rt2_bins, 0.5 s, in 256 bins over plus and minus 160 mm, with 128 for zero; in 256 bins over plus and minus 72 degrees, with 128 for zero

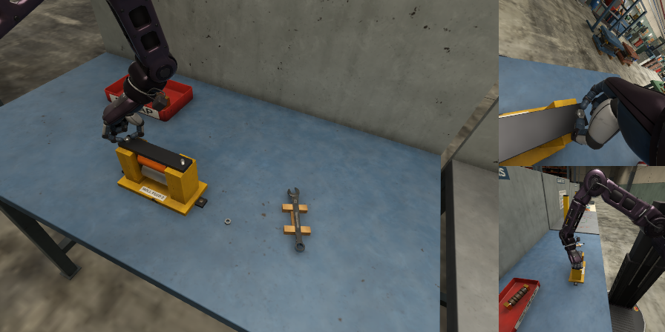R 158 -483 121, 0 0 -100, 65 76 0, 7, tips 12 25 90, 16 52 92, 5 36 55, -8 33 50, -18 33 45. Base. Camera -327 -205 573, 34 -60 -72, -84 -54 5

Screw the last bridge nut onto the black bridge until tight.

0 128 128 139 128 128 128 220 130 129 127 127 129 128 128 128 133 128 128 130 128 128 129 128 128 128
